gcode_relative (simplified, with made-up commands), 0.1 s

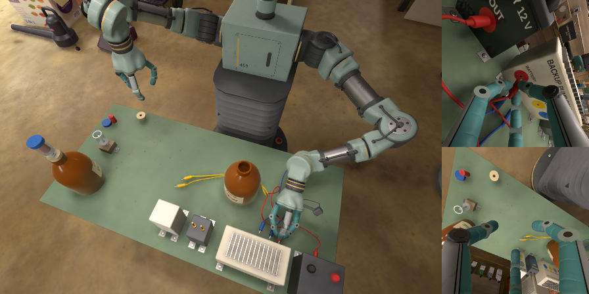R 408 -309 310, 0 0 -100, 0 100 0, 66, tips 0 -41 147, 35 20 146, -35 21 147. L 647 258 59, 87 0 -48, 48 0 87, 10, tips 0 14 147, 12 -7 147, -10 -5 145. Base. Camera 828 139 850, -47 -20 -86, -34 94 -3

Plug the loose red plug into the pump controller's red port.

T1 G91 G1 X0.0 Y0.0 Z0.0 A0.0 B0.0 C0.0 S65.7
T2 G91 G1 X0.0 Y-0.4 Z-0.9 A0.0 B0.0 C0.0 S0.0
